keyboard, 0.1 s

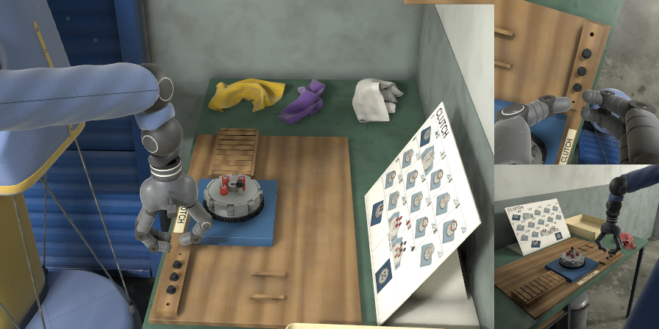R -174 929 1103, 1 100 0, -99 1 -11, 15, tips 0 -20 159, 15 18 160, -15 17 160. Base. Camera 1805, -2 56 83, 100 3 0

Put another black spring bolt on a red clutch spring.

> f7
